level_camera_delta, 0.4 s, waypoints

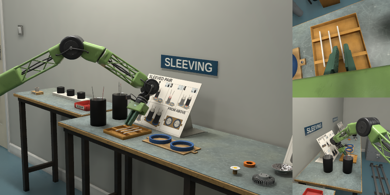R -93 593 2095, -49 76 -42, -66 0 75, 16. Base. Camera 627, 0 21 98, 100 -1 0

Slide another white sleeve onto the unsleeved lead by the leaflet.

R496521496 B500500500
